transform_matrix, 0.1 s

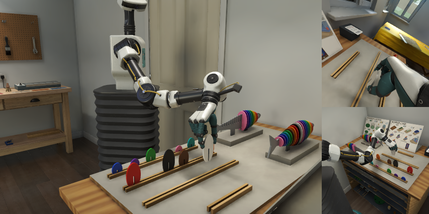R 411 -657 135, 16 -16 -97, -65 -76 2, 31, tips 15 15 125, 15 78 126, 6 44 66, -10 40 58, -21 40 53. Base. Camera 351 -1474 439, -12 97 -22, 99 12 -1
matrix: 0.742 -0.651 0.159 0.411 -0.631 -0.759 -0.160 -0.657 0.225 0.019 -0.974 0.135; gripper: 0.031; thumb: 0.015 0.015 0.125; index: 0.015 0.078 0.126; middle: 0.006 0.044 0.066; ring: -0.010 0.040 0.058; little: -0.021 0.040 0.053
base: 0.000 0.000 0.000

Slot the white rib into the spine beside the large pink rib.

matrix: 0.845 -0.502 0.185 0.433 -0.486 -0.865 -0.128 -0.605 0.224 0.018 -0.974 0.160; gripper: 0.016; thumb: 0.015 0.027 0.123; index: 0.016 0.066 0.124; middle: 0.006 0.044 0.064; ring: -0.009 0.041 0.057
